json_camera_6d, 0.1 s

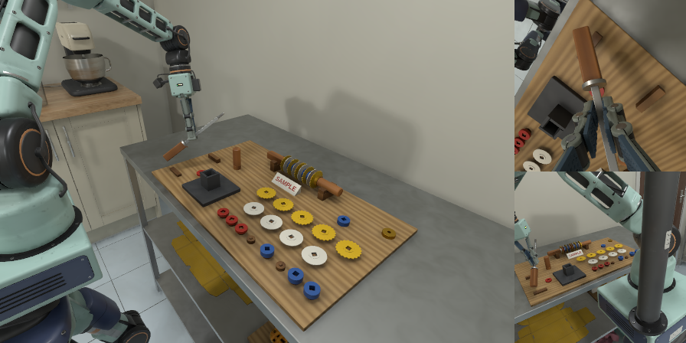R -209 -121 940, 11 95 30, -4 -30 95, 9. Base. Camera 510, 1 -86 -50
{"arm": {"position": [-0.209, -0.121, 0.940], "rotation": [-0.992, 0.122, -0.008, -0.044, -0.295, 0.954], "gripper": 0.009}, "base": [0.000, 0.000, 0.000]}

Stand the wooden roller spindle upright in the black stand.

{"arm": {"position": [-0.211, -0.132, 0.930], "rotation": [-0.974, 0.182, 0.134, 0.077, -0.290, 0.954], "gripper": 0.000}, "base": [0.000, 0.000, 0.000]}
